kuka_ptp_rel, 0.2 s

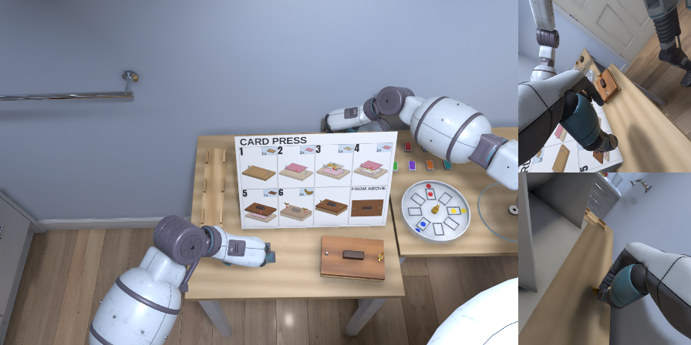R joints 68 35 -72 65 103 -43 -65, 817 -152 840, 17 8 -98, 32 94 14, 0, tips 22 48 153, 25 66 155, 9 56 80. L joints 19 54 -19 128 85 -73 -72, 451 189 977, 33 -13 -94, 31 95 -2, 48, tips 21 -11 153, 22 -105 155, 9 -54 93. Torso joints 555. Base. Camera 86 199 1991, 50 -7 -87, -21 -98 -4

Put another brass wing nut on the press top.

R: PTP_REL {A1 -0.17, A2 0.60, A3 0.14, A4 0.54, A5 0.09, A6 -0.06, A7 -0.10}
L: PTP_REL {A1 -0.04, A2 0.02, A3 0.03, A4 0.05, A5 -0.01, A6 0.02, A7 0.01}
